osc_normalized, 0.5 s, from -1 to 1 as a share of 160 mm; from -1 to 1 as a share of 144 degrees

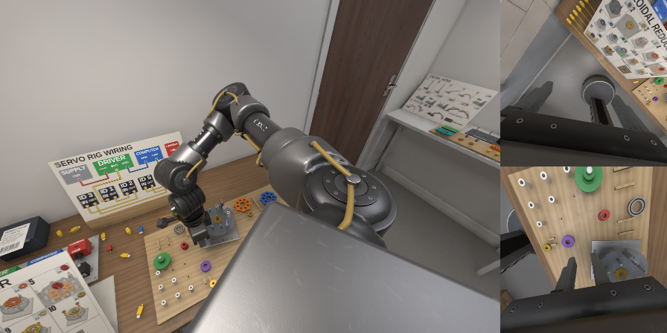R 400 -278 129, 0 0 -100, 85 -52 0, 28. L 521 359 445, 0 0 -100, 0 -100 0, 110. Base. Head -60 42. Camera 92 -73 751, 37 -64 -67, -87 -50 0

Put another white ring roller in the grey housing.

[-0.195, 0.583, -0.258, -0.001, 0.000, 0.000, 0.53, 0.000, 0.000, 0.000, 0.000, 0.000, 0.000, -1.00, 0.000, 0.000, 0.000, 0.000, 0.000]
